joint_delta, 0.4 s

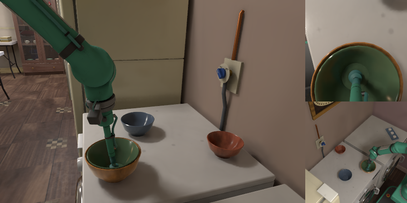R joints 87 6 16 116 -6 41 -101, 98 -452 13, 5 -11 -99, 0 -99 11, 40. Torso joints 508. Camera -408 -429 424, 90 -23 -37, -24 -97 3

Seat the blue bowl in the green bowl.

R490478463480460601494500
